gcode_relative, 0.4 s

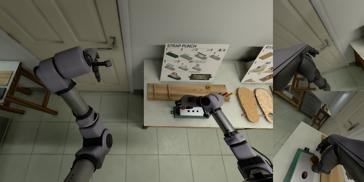R 342 -368 79, 0 0 -100, 50 87 0, 46, tips 13 15 125, 23 76 125, 5 76 125, -11 40 66, -27 37 59. L 545 86 438, 0 1 -100, -100 1 0, 96, tips 15 12 123, 26 -105 124, 5 -106 125, -16 -106 122, -40 -102 103. Base. Camera 214 -13 918, 35 -9 -93, -24 -97 0

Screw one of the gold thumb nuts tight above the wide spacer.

T1 G91 G1 X-5.4 Y-8.0 Z-7.4 A0.0 B0.0 C0.0 S44.3
T1 M100 (thumb) 0.5 0.4 0.0
